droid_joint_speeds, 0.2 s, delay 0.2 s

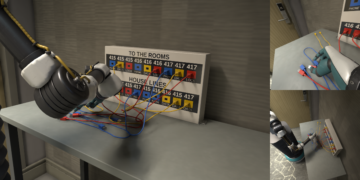R joints -3 40 98 88 -61 -4, 403 -258 896, -17 70 -70, 97 23 0, 15, tips 15 26 124, 15 68 126, 7 44 74, -9 40 67, -21 39 59. Torso joints 438. Base. Camera -435 -649 1219, 95 16 -26, 18 -98 3

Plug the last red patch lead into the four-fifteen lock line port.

[0.00, 0.00, 0.00, 0.00, 0.00, 0.00, 0.84, 0.000, 0.000, 0.000, 0.000, 0.000, 0.000, 0.000, 0.000, 0.000, 0.000, 0.000, 0.000, 0.000, 0.000, 0.000, 0.000, 0.000, 0.000, 0.00]
